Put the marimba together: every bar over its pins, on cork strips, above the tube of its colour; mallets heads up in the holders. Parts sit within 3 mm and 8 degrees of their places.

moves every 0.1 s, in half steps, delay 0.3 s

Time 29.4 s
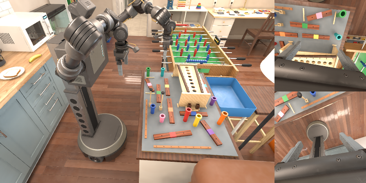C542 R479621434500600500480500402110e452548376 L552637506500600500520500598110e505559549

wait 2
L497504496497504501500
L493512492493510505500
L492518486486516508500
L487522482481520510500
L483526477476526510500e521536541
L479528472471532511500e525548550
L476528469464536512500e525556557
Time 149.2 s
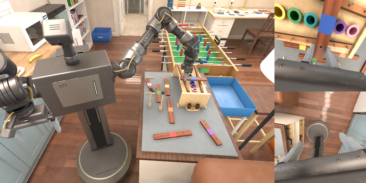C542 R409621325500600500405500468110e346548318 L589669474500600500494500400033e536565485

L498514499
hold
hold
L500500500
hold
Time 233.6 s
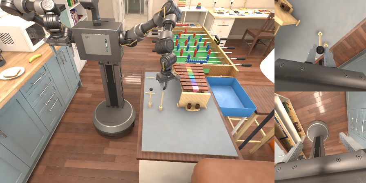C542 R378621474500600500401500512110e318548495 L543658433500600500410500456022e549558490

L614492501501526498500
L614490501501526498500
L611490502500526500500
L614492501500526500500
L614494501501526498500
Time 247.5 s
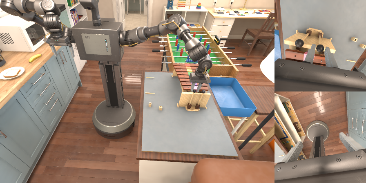C542 R378621474500600500401500512110e318548495 L596662435499600499400499507028e559573488

L443438471500500500540
L419466457500500500540
L407486449503500499540e469484478
L404496447503500499538e472492473
L404500447
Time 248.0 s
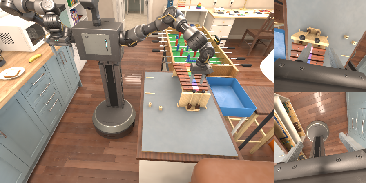C542 R378621474500600500401500512110e318548495 L588644431499600499400500507065e551562486

L407500449
L410500452
L426500461
L448500474
L474500485
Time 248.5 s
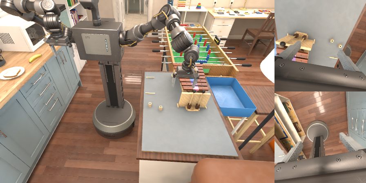C542 R378621473500600500401500512110e318548495 L563643417500600500400500507110e542560478

L490500494
hold
hold
hold
hold
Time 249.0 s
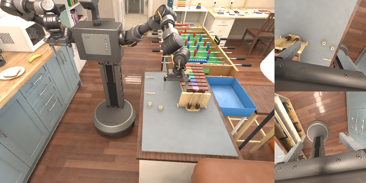C542 R378621473500600500401500512110e318548495 L554643412500600500400500507110e539560475

hold
hold
hold
hold
hold
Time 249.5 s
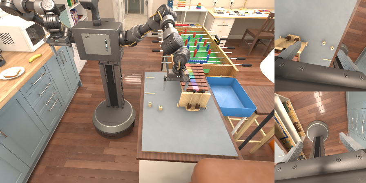C542 R378621474500600500401500512110e318548495 L554643412500600500400500507110e539560475

hold
hold
hold
hold
hold
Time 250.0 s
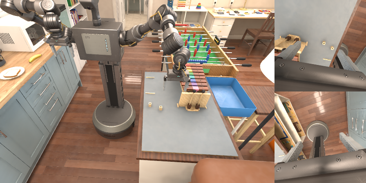C542 R378621474500600500401500512110e318548495 L554643412500600500400500507110e539560475

done
